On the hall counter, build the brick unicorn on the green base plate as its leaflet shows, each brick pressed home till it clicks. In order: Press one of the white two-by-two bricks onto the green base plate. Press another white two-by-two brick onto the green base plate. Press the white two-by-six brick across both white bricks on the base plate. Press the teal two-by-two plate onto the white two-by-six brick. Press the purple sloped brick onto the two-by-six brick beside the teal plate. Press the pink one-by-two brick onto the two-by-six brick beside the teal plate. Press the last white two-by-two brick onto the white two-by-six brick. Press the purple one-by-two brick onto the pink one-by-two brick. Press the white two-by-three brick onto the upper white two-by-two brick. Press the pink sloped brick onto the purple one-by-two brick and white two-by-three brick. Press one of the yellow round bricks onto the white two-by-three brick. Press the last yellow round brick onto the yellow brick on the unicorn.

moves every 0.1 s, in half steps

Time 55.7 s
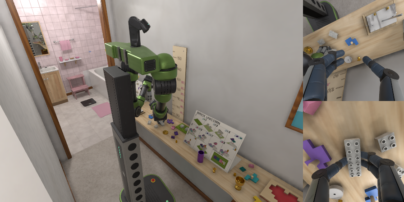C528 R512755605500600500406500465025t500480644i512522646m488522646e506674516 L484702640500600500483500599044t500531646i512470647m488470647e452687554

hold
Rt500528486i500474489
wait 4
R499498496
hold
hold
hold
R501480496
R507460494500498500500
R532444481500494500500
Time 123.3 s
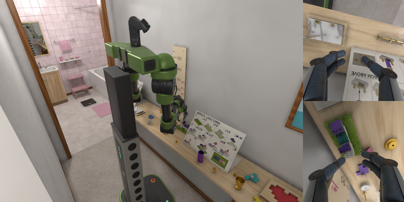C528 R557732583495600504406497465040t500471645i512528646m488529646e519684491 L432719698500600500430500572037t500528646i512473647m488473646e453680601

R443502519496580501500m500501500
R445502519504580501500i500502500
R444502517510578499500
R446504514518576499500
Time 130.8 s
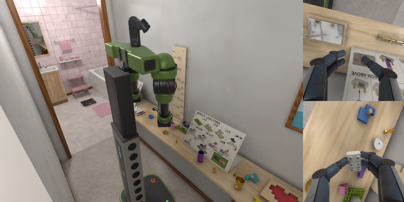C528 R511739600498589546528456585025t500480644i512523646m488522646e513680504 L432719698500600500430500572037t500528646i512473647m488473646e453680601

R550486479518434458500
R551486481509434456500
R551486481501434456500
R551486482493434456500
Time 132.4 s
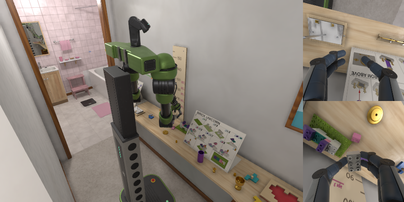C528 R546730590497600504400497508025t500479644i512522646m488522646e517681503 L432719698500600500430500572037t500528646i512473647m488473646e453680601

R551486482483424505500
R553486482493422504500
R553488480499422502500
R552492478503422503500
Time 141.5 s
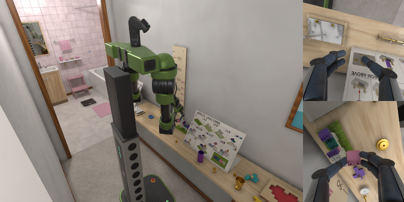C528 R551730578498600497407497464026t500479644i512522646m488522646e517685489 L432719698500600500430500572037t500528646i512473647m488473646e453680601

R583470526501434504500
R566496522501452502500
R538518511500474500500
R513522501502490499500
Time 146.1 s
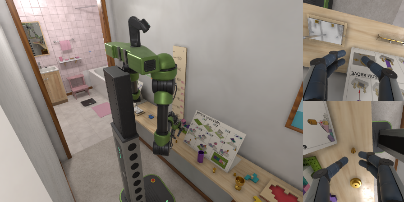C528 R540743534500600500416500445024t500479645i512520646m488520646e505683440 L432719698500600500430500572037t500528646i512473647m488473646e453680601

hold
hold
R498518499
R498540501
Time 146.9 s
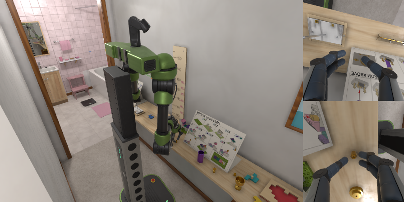C528 R540753535500600500416500445024t500479645i512520646m488520646e506684442 L432719698500600500430500572037t500528646i512473647m488473646e453680601

hold
hold
hold
Rt500504500i500496500m500497500
Rt500505500m500496500
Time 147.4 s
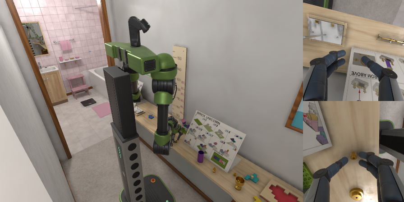C528 R540754535500600500416500445023t500479645i512520646m488519646e506684442 L432719698500600500430500572037t500528646i512473647m488473646e453680601

Rt500505500i500496500
Rt500505500i500496500m500496500
Rt500505500i500496500m500496500
Rt500505500i500496500m500496500
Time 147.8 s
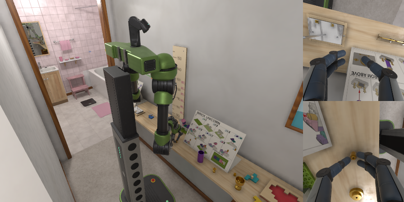C528 R540754535500600500416500445012t500485645i512515646m488515646e506684442 L432719698500600500430500572037t500528646i512473647m488473646e453680601

Rt500503500i500498500m500496500
Rt500499500i500501500m500496501
Rm500496501
Rm500495500
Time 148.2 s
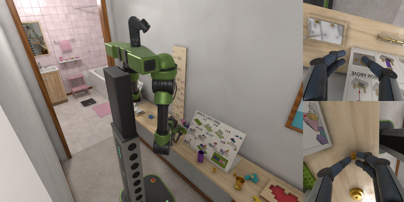C528 R540754535500600500416500445010t500486646i512515647m488510647e506684442 L432719698500600500430500572037t500528646i512473647m488473646e453680601

Ri500499500m500494500
Rt500504499i500497499m500498499
Rt500507497i500494498m500497498
Rt500510496i500492497m500495497
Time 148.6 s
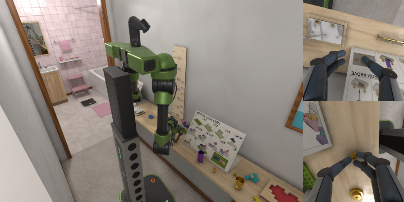C528 R540754535500600500416500445006t500487645i512515647m488506646e506684442 L432719698500600500430500572037t500528646i512473647m488473646e453680601

hold
Rt500506498i500491497
hold
hold
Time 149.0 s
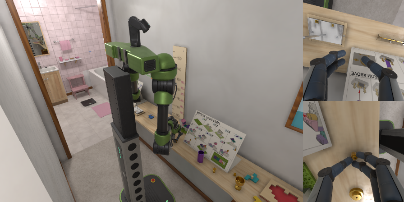C528 R540754535500600500416500445002t500489644i512515647m488502644e506684442 L432719698500600500430500572037t500528646i512473647m488473646e453680601

R499482498
R501464502500502500500
R507442519500506500500
R517432543499510502500
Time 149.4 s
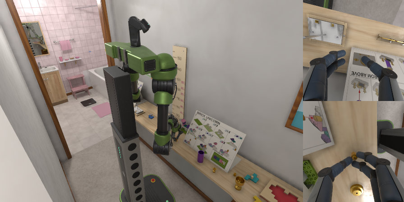C528 R540749536500600500416500446002t500489644i512515647m488502644e506684442 L432719698500600500430500572037t500528646i512473647m488473646e453680601

R529432573497516503500
R539440595495520505500
R544446606495524505500
R545448610495526505500
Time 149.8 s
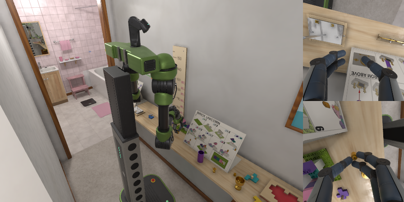C528 R546738550497600498410497456002t500489644i512515647m488502644e510687460 L432719698500600500430500572037t500528646i512473647m488473646e453680601

R545448610497526503500
R545448610497524503500
R545448608497524503500
R545450610495524503500
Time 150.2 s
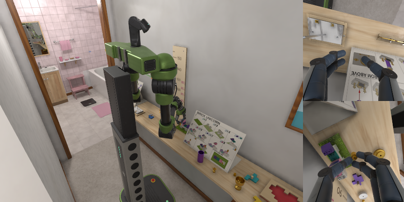C528 R554730570494600496405493470002t500489644i512515647m488502644e517686484 L432719698500600500430500572037t500528646i512473647m488473646e453680601

R545454610495526503500
R542464607495524503500
R530488577497518503500
R516512539
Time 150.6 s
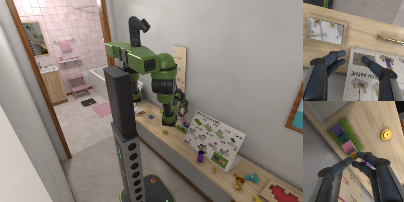C528 R561724588491599493402490484002t500489644i512515647m488502644e524679506 L432719698500600500430500572037t500528646i512473647m488473646e453680601

R504520509
hold
hold
Rt500505499i500490496
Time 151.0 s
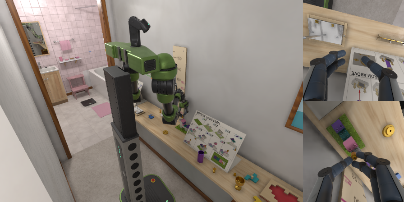C528 R562726589491599493402490485002t500489644i512515647m488502644e524678507 L432719698500600500430500572037t500528646i512473647m488473646e453680601

hold
hold
R498500499501500498500
R497504497501500496500
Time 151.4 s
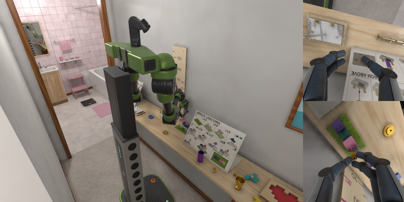C528 R562726590491599494402490485002t500489645i512515646m488501644e524678507 L432719698500600500430500572037t500528646i512473647m488473646e453680601

R497514495501500496500
R498522494
R501526496
R501522496
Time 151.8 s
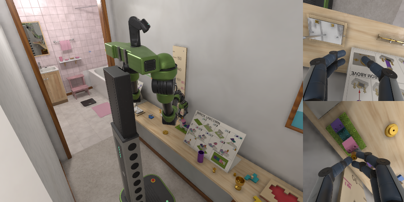C528 R562730589493600494401492485002t500489645i512515646m488501644e523678507 L432719698500600500430500572037t500528646i512473647m488473646e453680601

R501520496
R499516496
R499514496
R499512496
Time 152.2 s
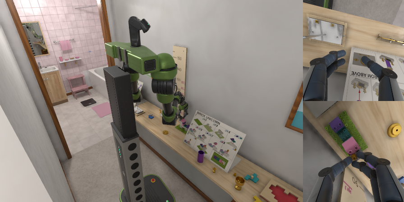C528 R562733589493600494401492485002t500489645i512514646m488501644e523678507 L432719698500600500430500572037t500528646i512473647m488473646e453680601

R499510496
hold
hold
hold
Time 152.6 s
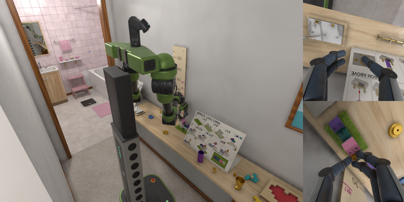C528 R562733589493600494401492485002t500489645i512514646m488501644e523678507 L432719698500600500430500572037t500528646i512473647m488473646e453680601

R499504496503500497500
R498506494
R498506494503500497500
hold
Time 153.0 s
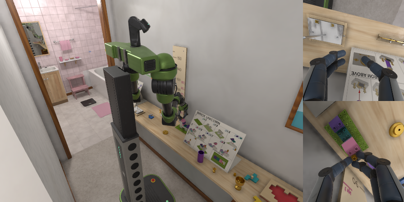C528 R562734589495600496401494485002t500489645i512515646m488501644e523679505 L432719698500600500430500572037t500528646i512473647m488473646e453680601

R499504496
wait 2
R499502496t500503499i500495499
R499498498t500501500i500499500
R496498499t500498500i500501500m500502500
R493498498t500499500m500501500
R493498498t500498499i500501499m500502500
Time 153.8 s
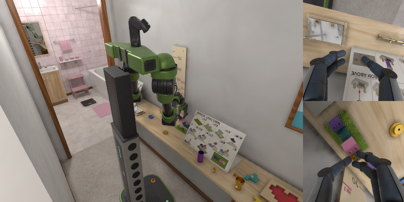C528 R561734589495600496401494485005t500487645i512516646m488502644e523679505 L432719698500600500430500572037t500528646i512473647m488473646e453680601

Rt500498500i500503500m500503501
Rt500494500i500506500m500511501
Ri500504501m500512502
Rt500497500i500500501m500510501
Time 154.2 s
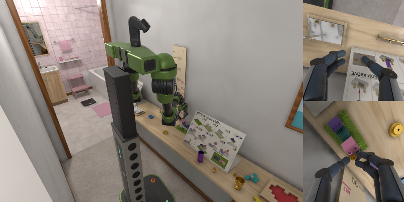C528 R561733589495600496401494485017t500482645i512521647m488512645e523679505 L432719698500600500430500572037t500528646i512473647m488473646e453680601

R499494498i500496500m500506501
R499476498i500496500
R498454494t500498500i500499500m500504501
R493430473499502498500i500501500
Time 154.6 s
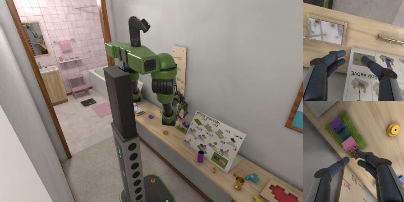C528 R561729589495600496401494485019t500481645i512518647m488517646e523679505 L432719698500600500430500572037t500528646i512473647m488473646e453680601

R485420444500506500500
R478430409498510501500
R473448379499512502500
R478466359499512502500
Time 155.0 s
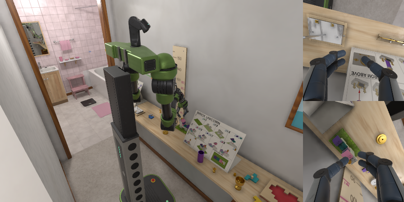C528 R557718574494600496401494490021t500480645i512519647m488518647e520683496 L432719698500600500430500572037t500528646i512473647m488473646e453680601

R485476349501514502500
R503486344501516502500
R517492345502516501500
R537502350504516501500
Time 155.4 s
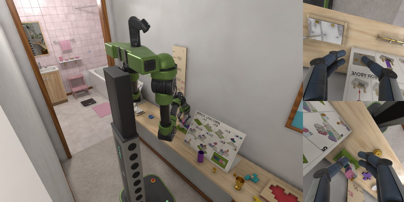C528 R558715548493600499400493499021t500480645i512519647m488519647e515687476 L432719698500600500430500572037t500528646i512473647m488473646e453680601

R553508354508516498500
R567516361507518496500
R574520365507518494500
R578522370504518493500
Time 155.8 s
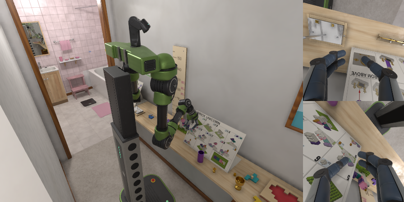C528 R570718525495600504401494509021t500480645i512519647m488519647e506687460 L432719698500600500430500572037t500528646i512473647m488473646e453680601

R581522374502516491500
R583520375496516493500
R587520374490514494500
R587518376487512497500
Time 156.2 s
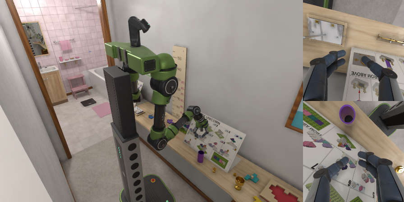C528 R585721504498600502402498518021t500480645i512519647m488519647e499686458 L432719698500600500430500572037t500528646i512473647m488473646e453680601

R587518374485512500500
R585520374488510503500
R582524371493510504500
R578526370501510504500
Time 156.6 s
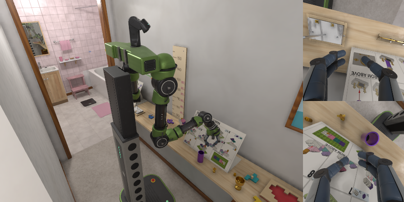C528 R599725483496600497403497524021t500480645i512519647m488519647e502687464 L432719698500600500430500572037t500528646i512473647m488473646e453680601

R573530367509512502500
R573530367514514496500
R575528369513516495500
R585524373508516492500
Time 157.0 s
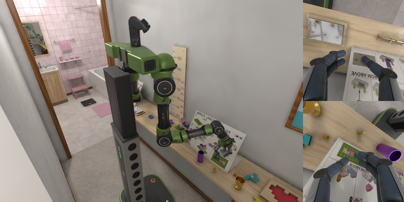C528 R612730461496600505405495532021t500480645i512519647m488519647e510688467 L432719698500600500430500572037t500528646i512473647m488473646e453680601

R593522383500516492500
R595534405492514494500
R587550430486510495500
R560560460
